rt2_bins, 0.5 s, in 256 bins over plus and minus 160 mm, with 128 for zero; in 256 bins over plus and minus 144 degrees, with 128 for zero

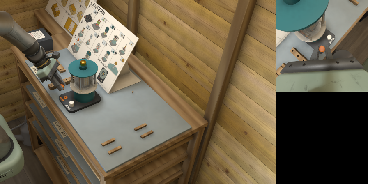R 393 104 100, 39 -39 -84, -71 -71 0, 20. Camera -62 -975 1100, 48 58 -66, 81 -58 8

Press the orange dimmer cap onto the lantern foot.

0 138 124 102 128 128 128 255
